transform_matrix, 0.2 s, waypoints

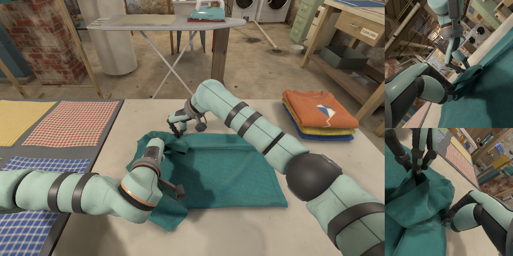R 643 49 14, 0 0 -100, 34 94 0, 0, tips 10 35 104, 15 39 104, 4 39 105. L 549 89 43, 55 0 -84, -84 0 -55, 0, tips 11 -32 105, 14 -43 106, 4 -41 105. Base. Head 0 28. Camera 225 1 451, 72 0 -70, 0 -100 0
right matrix: -0.941 0.338 -0.001 0.643 0.338 0.941 0.004 0.049 0.002 0.004 -1.000 0.014; gripper: 0.000; thumb: 0.010 0.035 0.104; index: 0.015 0.039 0.104; middle: 0.004 0.039 0.105
left matrix: 0.000 -0.836 0.549 0.549 -1.000 0.000 0.001 0.089 -0.001 -0.549 -0.836 0.043; gripper: 0.000; thumb: 0.011 -0.032 0.105; index: 0.014 -0.043 0.106; middle: 0.004 -0.041 0.105
base: 0.000 0.000 0.000
head: 0.000 0.497

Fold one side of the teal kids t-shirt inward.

right matrix: -0.941 0.337 -0.002 0.643 0.337 0.941 0.003 0.048 0.003 0.002 -1.000 0.013; thumb: 0.014 0.050 0.098; index: 0.017 0.028 0.100; middle: 0.004 0.036 0.103
left matrix: 0.001 -0.836 0.548 0.537 -1.000 0.000 0.003 0.085 -0.002 -0.548 -0.836 0.044; thumb: 0.014 -0.050 0.098; index: 0.016 -0.031 0.101; middle: 0.004 -0.036 0.103
